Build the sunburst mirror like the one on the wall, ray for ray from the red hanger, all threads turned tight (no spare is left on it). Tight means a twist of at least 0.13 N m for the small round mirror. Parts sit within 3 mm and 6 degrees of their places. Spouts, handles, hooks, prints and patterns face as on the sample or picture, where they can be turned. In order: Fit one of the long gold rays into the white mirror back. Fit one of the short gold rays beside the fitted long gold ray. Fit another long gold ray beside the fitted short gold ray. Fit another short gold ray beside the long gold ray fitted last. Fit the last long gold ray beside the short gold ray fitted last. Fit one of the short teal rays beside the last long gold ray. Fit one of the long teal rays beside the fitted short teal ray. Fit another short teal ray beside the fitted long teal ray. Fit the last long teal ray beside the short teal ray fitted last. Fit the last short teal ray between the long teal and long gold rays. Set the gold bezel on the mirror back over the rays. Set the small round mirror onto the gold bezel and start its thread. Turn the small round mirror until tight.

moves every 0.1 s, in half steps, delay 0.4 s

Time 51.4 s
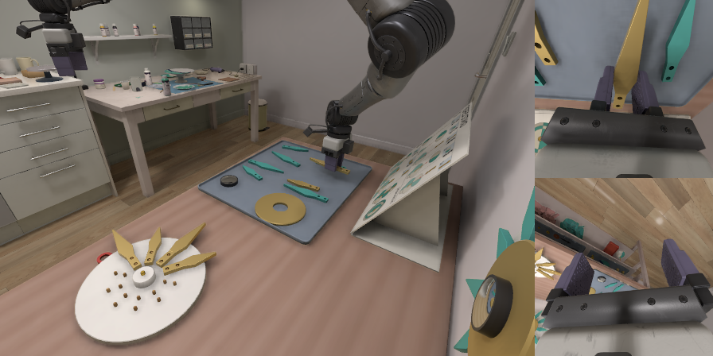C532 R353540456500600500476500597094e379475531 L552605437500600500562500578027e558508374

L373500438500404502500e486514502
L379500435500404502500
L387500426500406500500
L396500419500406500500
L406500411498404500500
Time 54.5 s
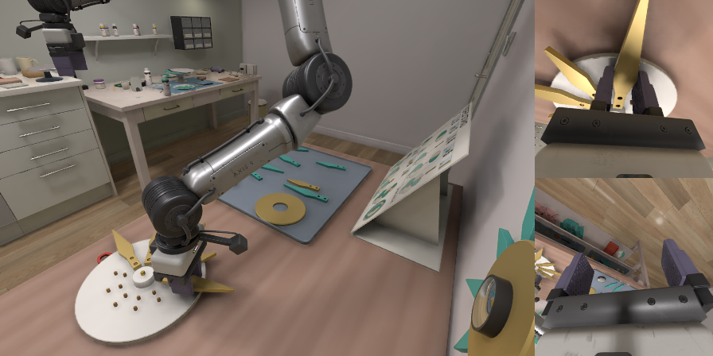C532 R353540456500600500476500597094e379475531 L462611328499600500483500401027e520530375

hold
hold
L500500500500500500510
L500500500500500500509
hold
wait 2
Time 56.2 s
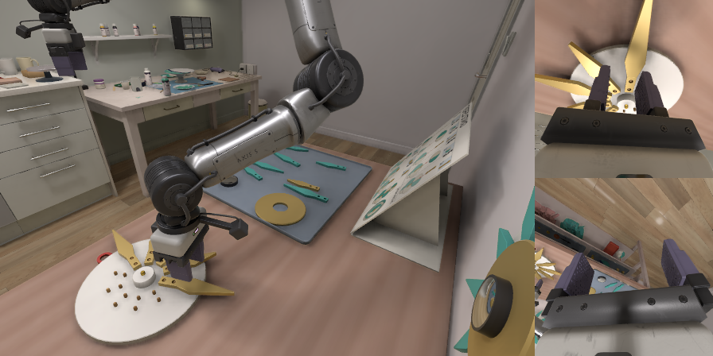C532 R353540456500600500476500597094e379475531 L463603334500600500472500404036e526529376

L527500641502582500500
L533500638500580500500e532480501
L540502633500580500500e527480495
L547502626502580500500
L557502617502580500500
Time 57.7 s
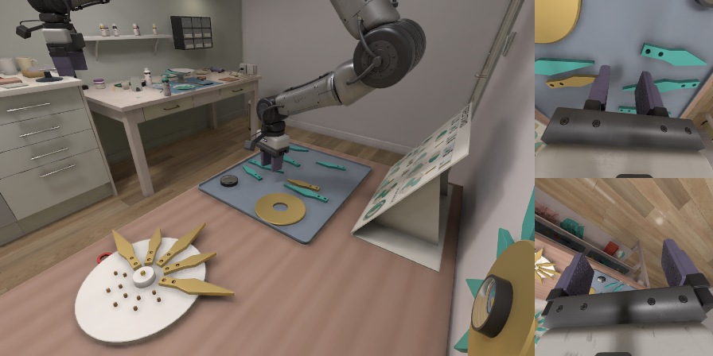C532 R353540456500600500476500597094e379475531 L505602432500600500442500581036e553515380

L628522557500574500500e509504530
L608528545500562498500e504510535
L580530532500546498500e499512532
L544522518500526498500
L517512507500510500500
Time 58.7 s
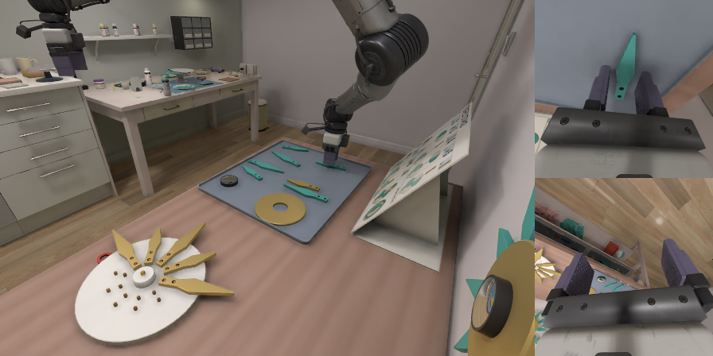C532 R353540456500600500476500597094e379475531 L555610456499600500543501590036e558515390

L500510502
L498516502
L498520502
L500518500
L500512500
hold
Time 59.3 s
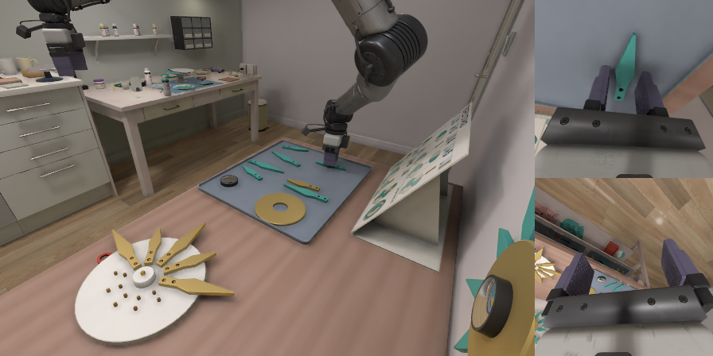C532 R353540456500600500476500597094e379475531 L555611456500600500543501590036e557516391

hold
L500500500500502500464
hold
hold
hold
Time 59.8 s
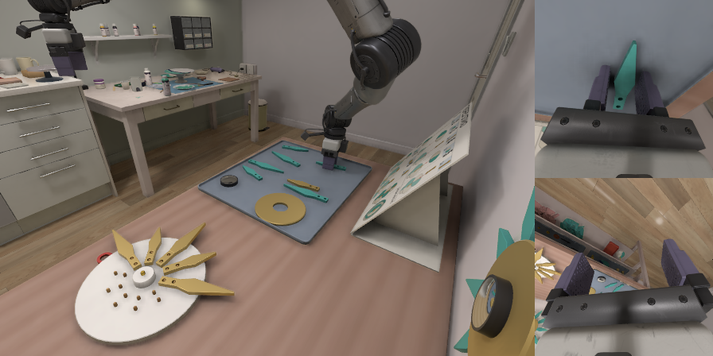C532 R353540456500600500476500597094e379475531 L555615456500600500543501590036e556517393

hold
hold
hold
hold
hold
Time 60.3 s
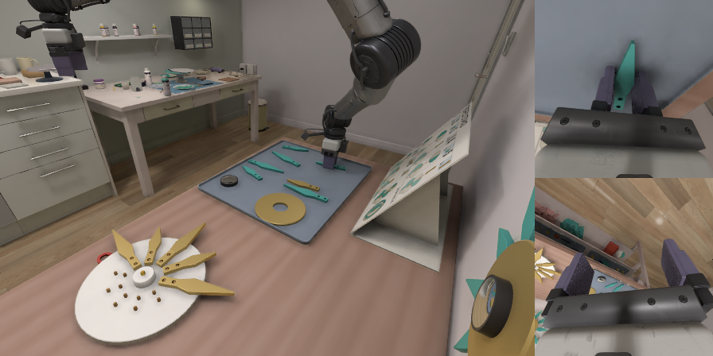C532 R353540456500600500476500597094e379475531 L555615456500600500543501590025e556517393

hold
L500494500
L500484500
L498466498500498498500
L491452494500494500500
L464452484500484500500
L434460472500472500500e497488461
L402478459500458500500e485498459
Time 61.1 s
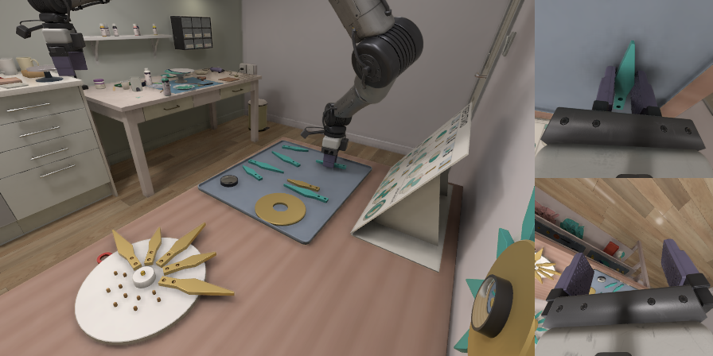C532 R353540456500600500476500597094e379475531 L555612456500600500543500590024e557517392

L377492446500448502500e478506464
L367500438500442502500e475510469
L367500436500440500500e472512475
L374500432500440500500e472514477
L378500428500442502500e471514481
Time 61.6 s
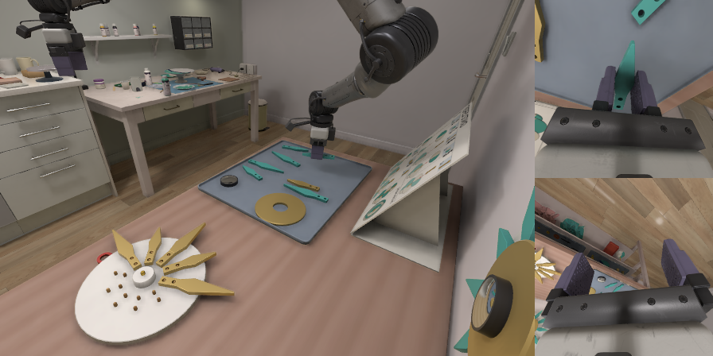C532 R353540456500600500476500597094e379475531 L538603449500600500518500598024e557513383

L385500423500442502500e470514483
L390500418500440500500e470512485
L399502414500440500500e472512485
L408502409500440500500e472510485
L418500401498440500500e475508481
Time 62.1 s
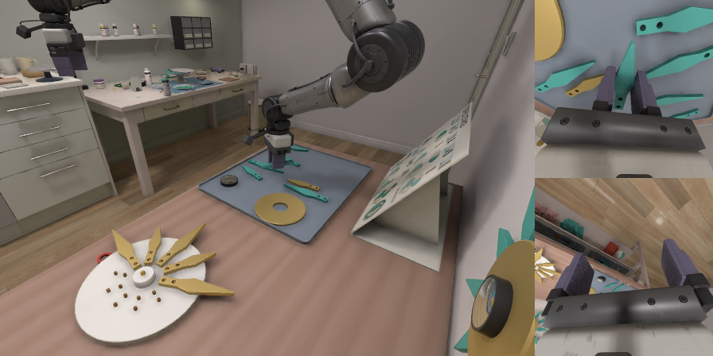C532 R353540456500600500476500597094e379475531 L503602430500600500462500593024e550516376

L423500395498442500500
L432500391500442500500
L441500384500440502500
L450500378500440502500
L459500373500442500500
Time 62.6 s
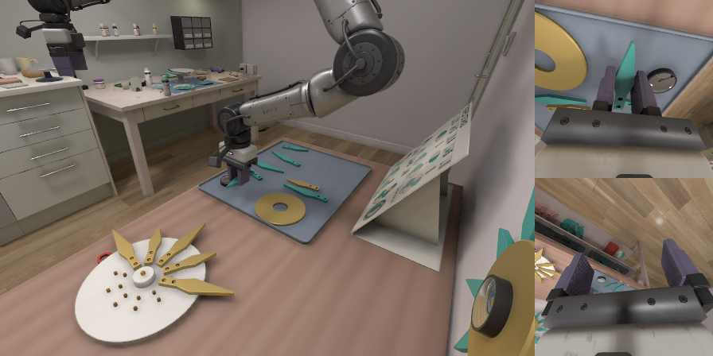C532 R353540456500600500476500597094e379475531 L477602405500600500418500557024e542519371

L464500366498442500500e474498475
L471500363498440500500e472498475
L476498358500440500500e470500476
L482500357500440500500e463502479
L484508355498442500500e453506480
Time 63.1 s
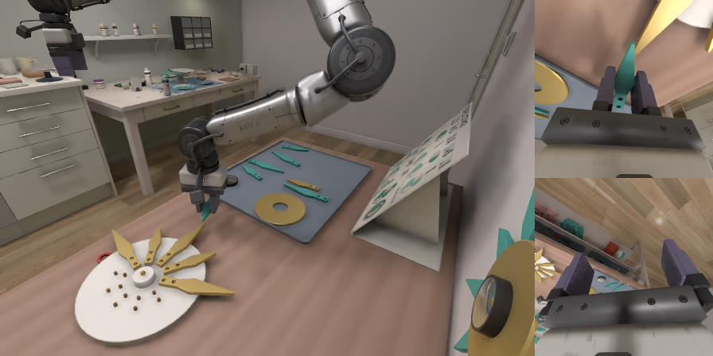C532 R353540456500600500476500597094e379475531 L462602372500600501400500504024e536520366

L488518360498444500500e443508480
L492526383498454500500
L495528412498466500500
L498522451498482500500
L501512480498494500500
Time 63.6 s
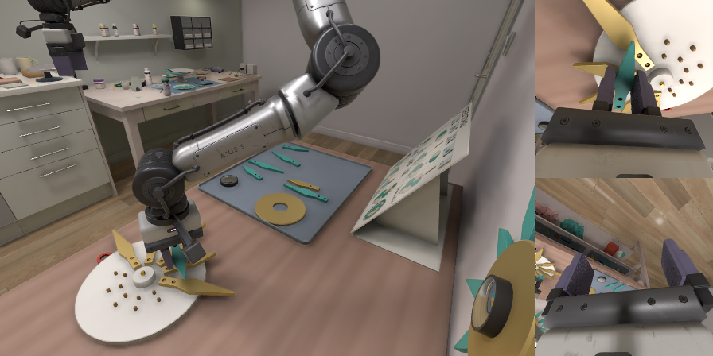C532 R353540456500600500476500597094e379475531 L457604332500600501414500449024e526520360

L501506496
L500504500500500500500
L500502502
hold
hold
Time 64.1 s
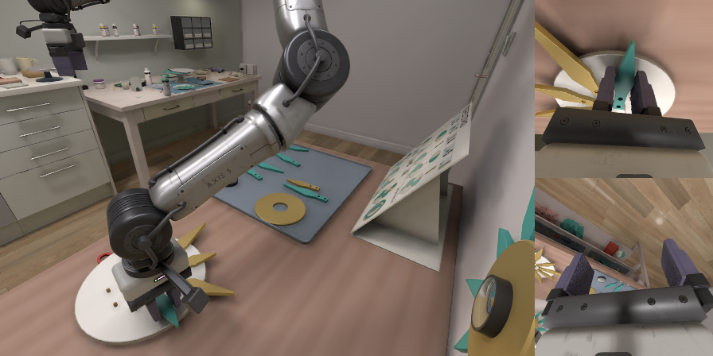C532 R353540456500600500476500597094e379475531 L456609315500600500428500431024e514522357

hold
L502502500
L504504501
L504508501
L502512500
L498514500
L498514500
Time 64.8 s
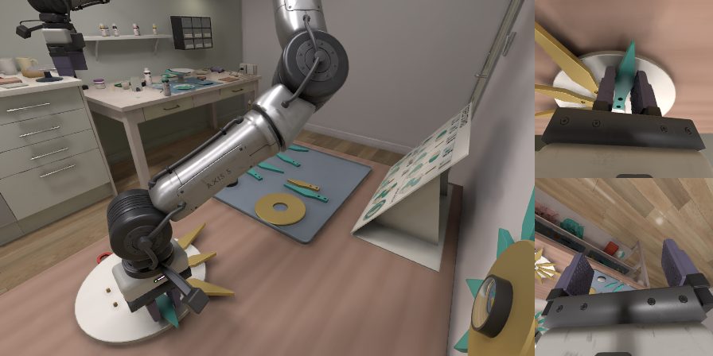C532 R353540456500600500476500597094e379475531 L456609316500600500428500431024e514522357

L500510500
hold
hold
hold
L500500500500500500510
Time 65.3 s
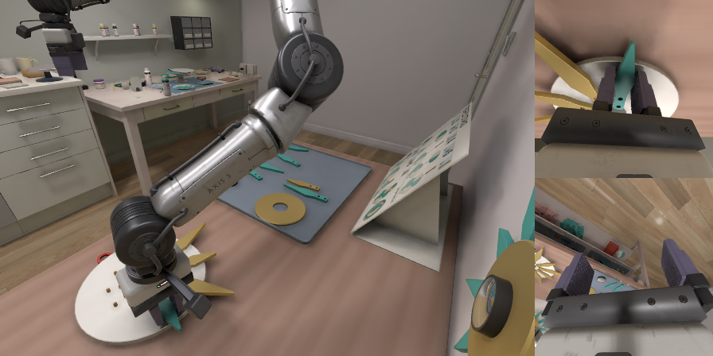C532 R353540456500600500476500597094e379475531 L456612316500600500428500431024e512523358

L500500500500500500508
hold
hold
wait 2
L500496500
L500490500
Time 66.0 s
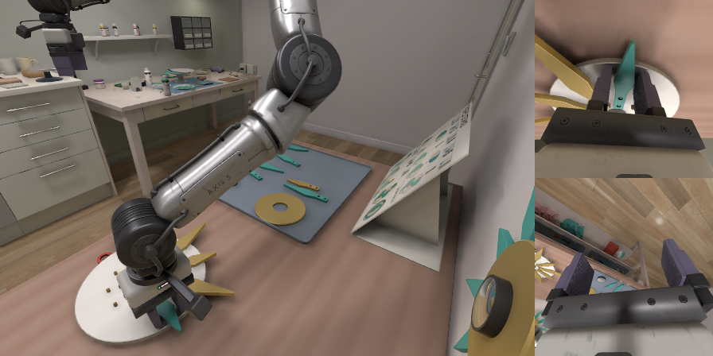C532 R353540456500600500476500597094e379475531 L456613316500600500428500431032e511523358

L500476500
L499460506500504500500
L496456526500514500500
L490464557500528500500
L486478595500546500508
L480492626500562500500e531498511
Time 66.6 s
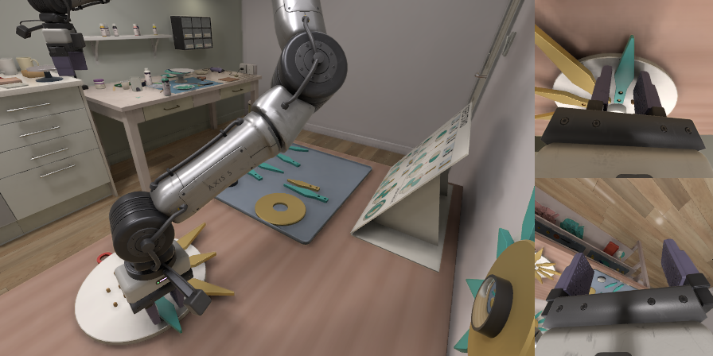C532 R353540456500600500476500597094e379475531 L456609316500600500427500431032e513522357

L481500645500570498500e520502512
L483502647502572500500e512506514
L489502648502574500500e506508515
L497500646500576500500
L504500641500576500500
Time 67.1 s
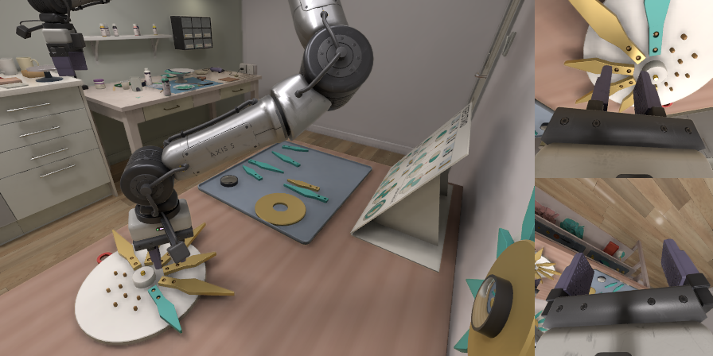C532 R353540456500600500476500597094e379475531 L453602340500600499406500466035e523520359

L513502636502574500500
L522502634502574498500
L533500629500574498500
L542500623500574500500
L553500619500574500500e498508514
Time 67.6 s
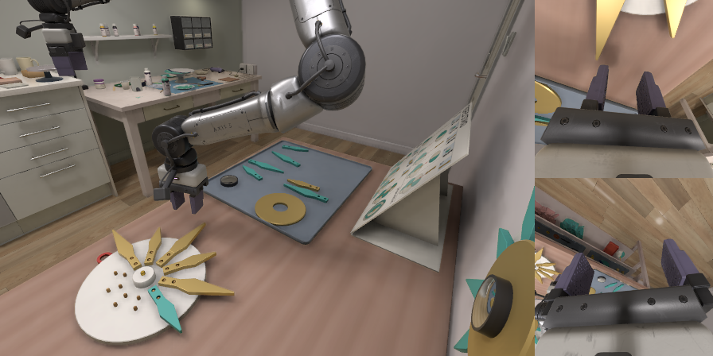C532 R353540456500600500476500597094e379475531 L452602379500600499407500536040e525523363

L564500614502574500500
L572500610502574500500
L587502608500574498500
L593500605500574498500
L601500599500572500500
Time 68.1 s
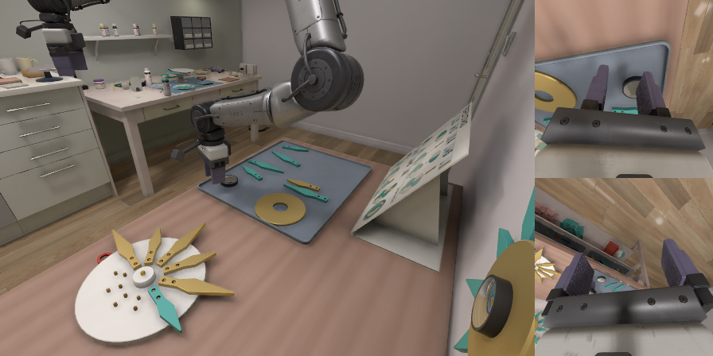C532 R353540456500600500476500597094e379475531 L463602414500600499453500588040e524526368

L609502596500574500500e511510530
L616508595500574498500e508512536
L614516591500572498500e508514546
L606524579500564500500e508512550
L586532564502550500500e504512547
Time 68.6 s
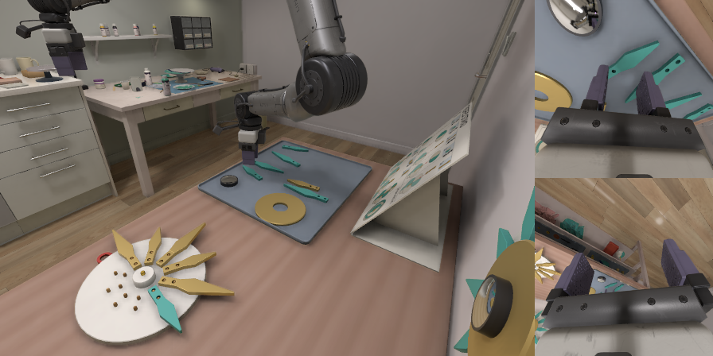C532 R353540456500600500476500597094e379475531 L488602442500600499522501598040e527528376

L558528540502534498500e500510535
L529518519500518498500
L509508506
hold
L500500500
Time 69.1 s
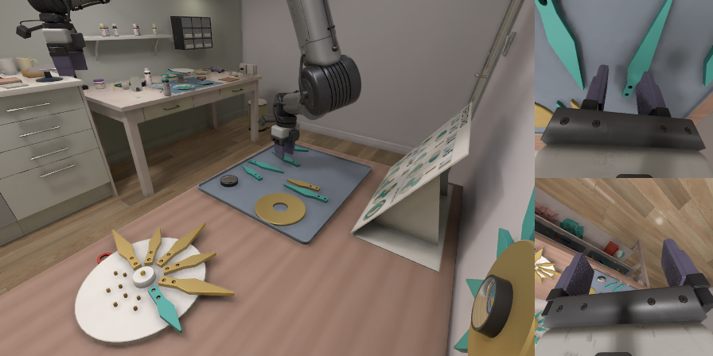C532 R353540456500600500476500597094e379475531 L516609464499600500573500569040e529532388

L500500500500500500500
hold
L500502500
L500506500
L502512500
L502518500
L500518500
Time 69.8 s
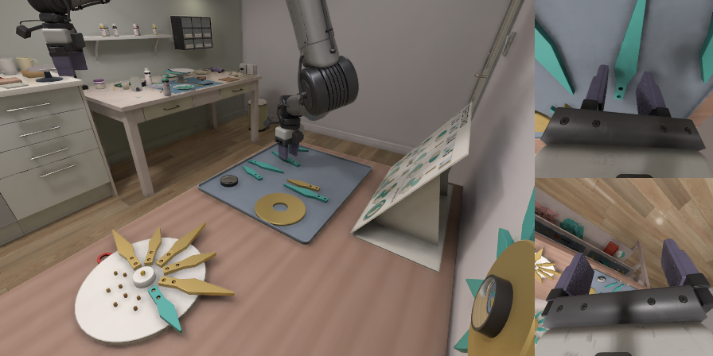C532 R353540456500600500476500597094e379475531 L518610465500600500576500565040e529533391

L498514500500502500500
L500508500
hold
hold
L500500500500500500460
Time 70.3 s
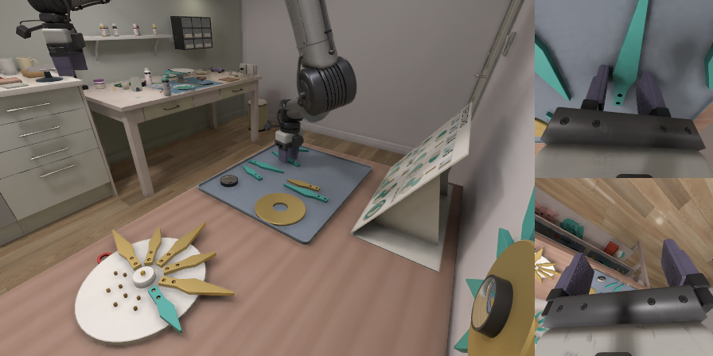C532 R353540456500600500476500597094e379475531 L518614465500600500576500565040e529533392

hold
hold
hold
hold
hold
hold
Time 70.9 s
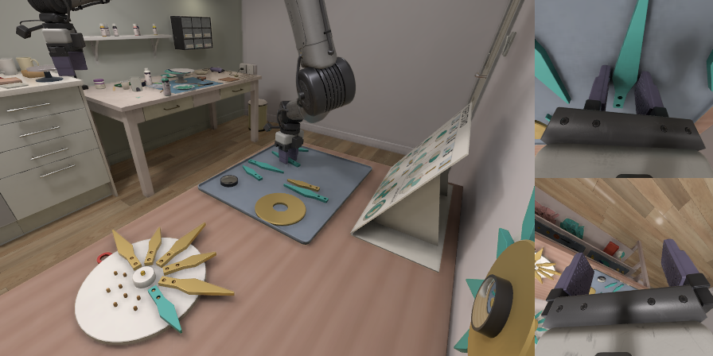C532 R353540456500600500476500597094e379475531 L518615465500600500576500564031e528533392

hold
L500494500
L500484500
L496468497500498500500
L489452492500494500500
L467452478500486500500
L439462463500474500500e490492462
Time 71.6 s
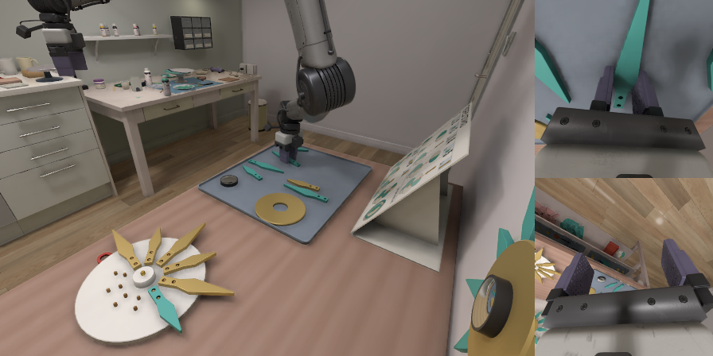C532 R353540456500600500476500597094e379475531 L518614465500600500576500564027e528533392

L407478441500460500500e477494455
L387492426500452500500e474494453
L380498417500448500500e473494457
L381500415500444502500e472494461
L383500411498444502500e472494465
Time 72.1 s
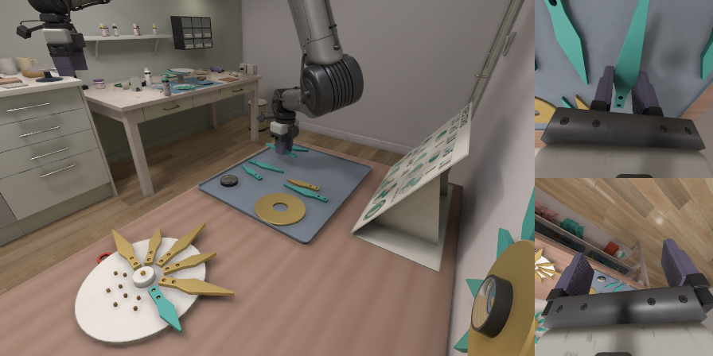C532 R353540456500600500476500597094e379475531 L511603461500600500569500573027e529531385

L392500410500444500500e473494467
L399500405500444500500e475492467
L407500401500446500500
L414500398500446500500
L423500393500444502500
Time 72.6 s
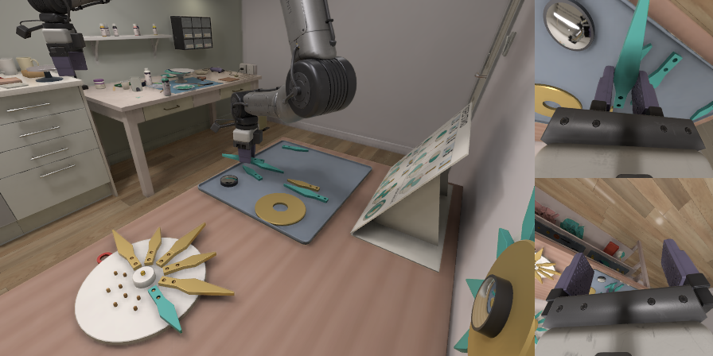C532 R353540456500600500476500597094e379475531 L479602438500600500525500597027e522529374

L434500389498444502500
L443500385498446500500
L452500380500446500500
L461500375500446500500
L471500371500444500500e493480468
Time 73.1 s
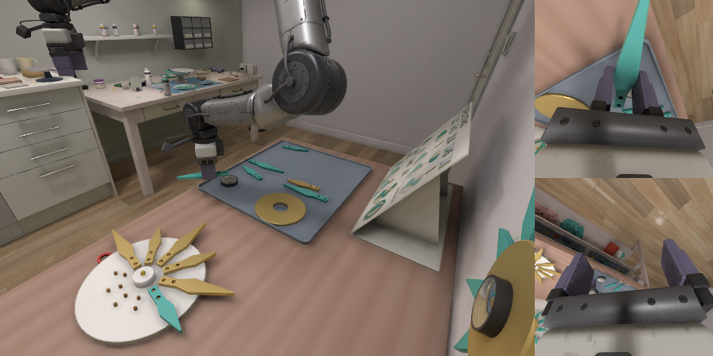C532 R353540456500600500476500597094e379475531 L454602411500600500472500596027e516527365

L478500368500444500500e496478467
L485500361498446500500
L494500361498446500500
L500500358498444502500
L505502355500444502500
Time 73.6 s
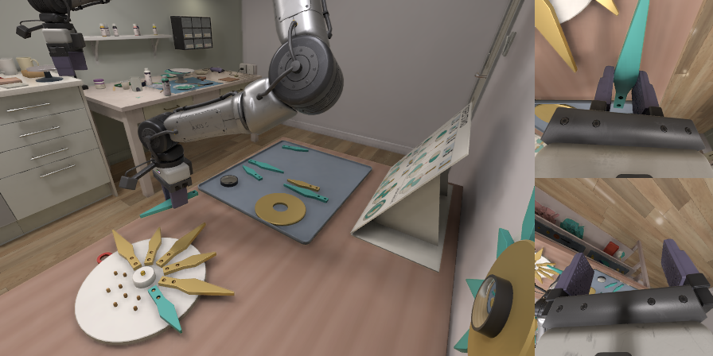C532 R353540456500600500476500597094e379475531 L442602377500600501427500569027e514522358

L509508353500446500500
L512516358498450500500
L512524384498458500500
L511528415498468500500
L504522452498482500500
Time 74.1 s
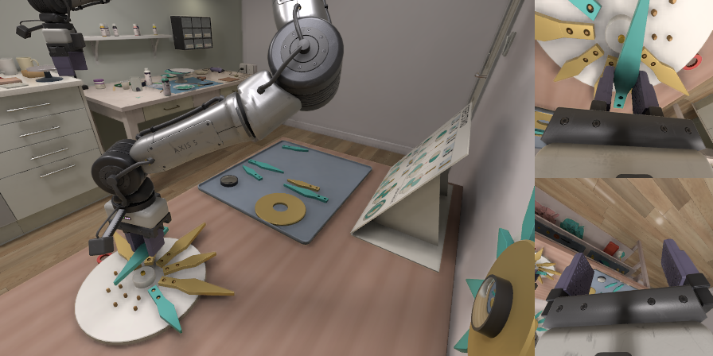C532 R353540456500600500476500597094e379475531 L440602338500600500402500522027e512518351

L501514480500494500500
hold
hold
hold
hold
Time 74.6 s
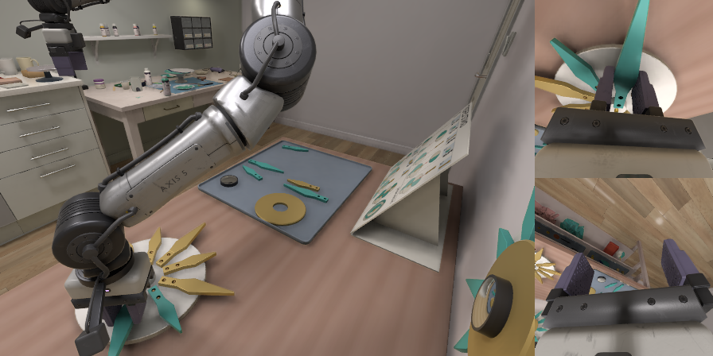C532 R353540456500600500476500597094e379475531 L443608310500600500401500486027e500518349

L502502500
L504504499
L502510498
L500512500
L498514502
L500514500
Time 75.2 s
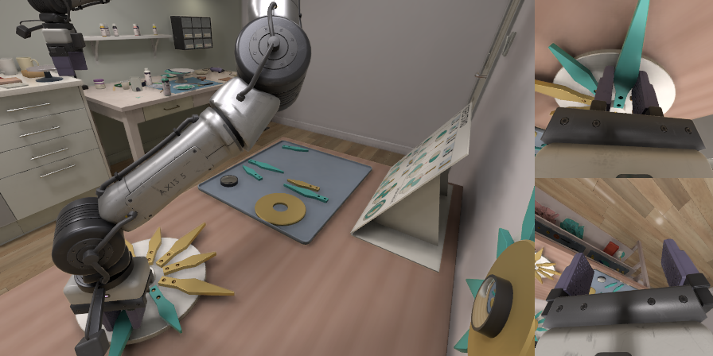C532 R353540456500600500476500597094e379475531 L443609310499600500401500486027e499518350

L500510500
L500504500
hold
hold
L500500500500500500510
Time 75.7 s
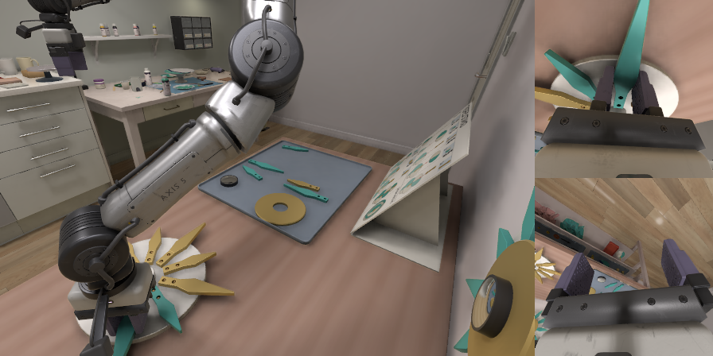C532 R353540456500600500476500597094e379475531 L443612310500600500401500486027e497519351

L500500500500500500509
hold
hold
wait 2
L500496500
L500490500
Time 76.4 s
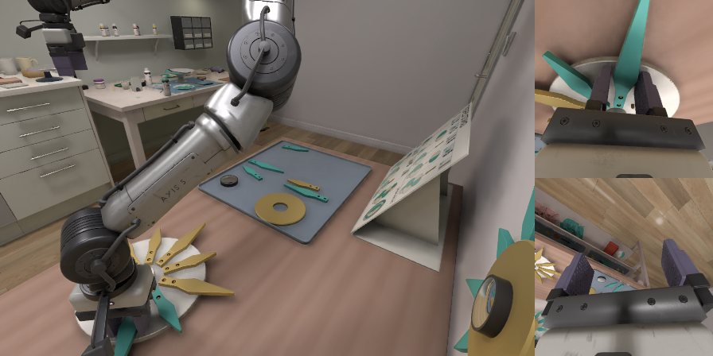C532 R353540456500600500476500597094e379475531 L443613310499600500401500486036e496520351

L500476502
L499458506500504500500
L493454529500514500500
L485464562500530500500e540486491
L476482601500548500500e531494499
L471494631500562500500e519506509
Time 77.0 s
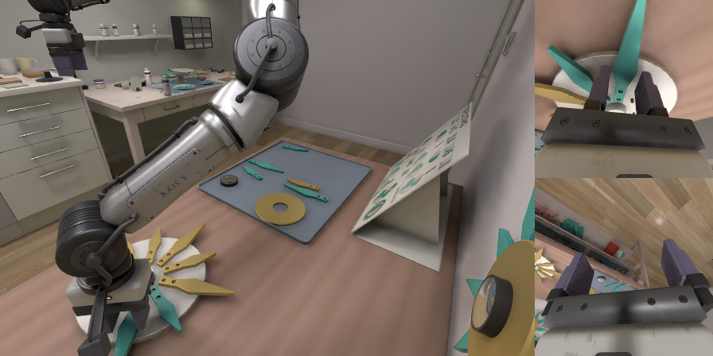C532 R353540456500600500476500597094e379475531 L443609310499600500401499487036e499519350

L470500649500570498500
L476502650500574498500
L485500646502574500500
L494500643502574500500
L506502639500574500500
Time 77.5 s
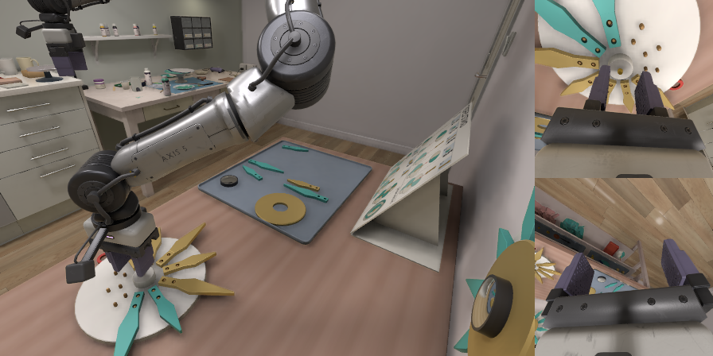C532 R353540456500600500476500597094e379475531 L438602335500600499404500528036e508517349

L517500635500574500500
L534500632502572500500
L545500627502572500500
L560502622500574498500
L571502618500574498500e506510513
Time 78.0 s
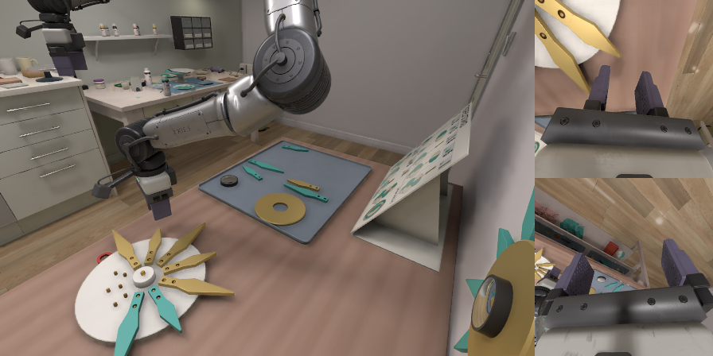C532 R353540456500600500476500597094e379475531 L436602374500600499445501584036e508521355

L584500616500574500500
L594500612500572500500
L603508609502572498500
L608516604502572498500
L602524593500564500500
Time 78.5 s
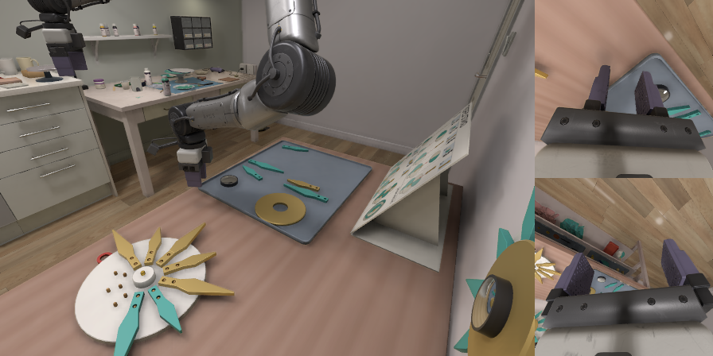C532 R353540456500600500476500597094e379475531 L452602408500600499513501599036e509525360

L585532573500552500500
L559530549500536500500
L528518523500518500500
L509508508
hold
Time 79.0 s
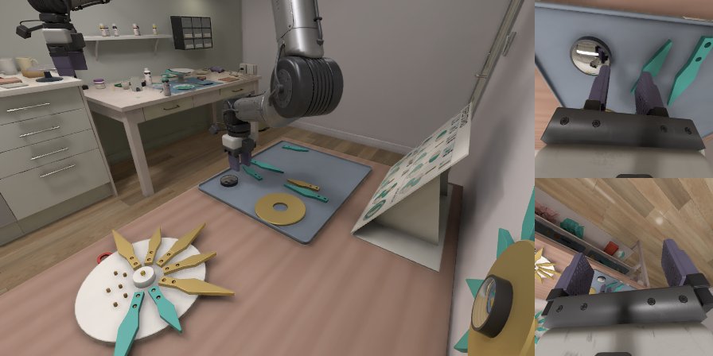C532 R353540456500600500476500597094e379475531 L480606436500600500571500571036e515529368

hold
hold
L498504500500502500500
L498510502
L500516502
L500520500
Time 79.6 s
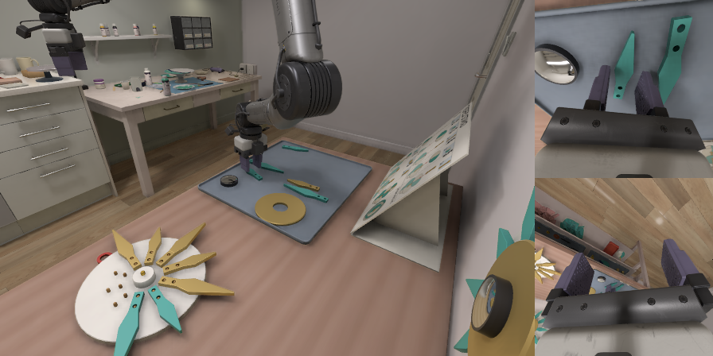C532 R353540456500600500476500597094e379475531 L485610441500600500579500561036e516531373

L500518498e489502502
L500512500
hold
L502502500
L500500500500500500464
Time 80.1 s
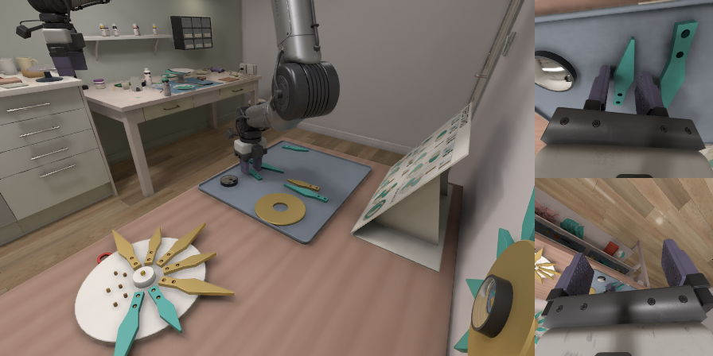C532 R353540456500600500476500597094e379475531 L485614441500600500579500561036e515531374

hold
L500500500
hold
hold
hold
hold
